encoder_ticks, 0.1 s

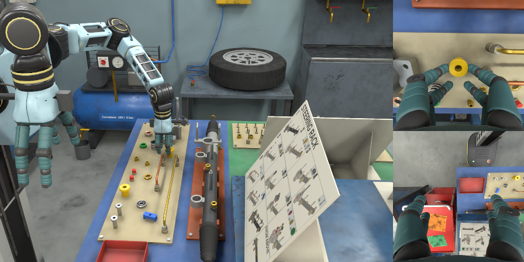R joints 29 121 -5 123 -52 97 116, 308 -361 411, 0 0 -100, 0 100 0, 112, tips 19 -66 131, 19 66 131, -19 66 131, -19 -66 131. L joints 85 65 -119 109 -105 59 -41, 400 299 36, 1 0 -100, 1 -100 0, 30, tips 19 23 131, 19 -23 131, -19 -18 130, -19 18 130. Torso joints 865. Base. Camera 594 -893 757, -5 88 -47, 100 6 0
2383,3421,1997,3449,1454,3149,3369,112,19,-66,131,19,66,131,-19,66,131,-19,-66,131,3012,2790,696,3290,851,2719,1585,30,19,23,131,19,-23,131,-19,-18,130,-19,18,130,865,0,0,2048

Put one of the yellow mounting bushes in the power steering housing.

2383,3421,1997,3449,1454,3149,3369,112,19,-66,131,19,66,131,-19,66,131,-19,-66,131,3011,2790,696,3289,851,2719,1585,12,19,6,126,19,0,122,-19,2,122,-19,-2,122,865,0,0,2048
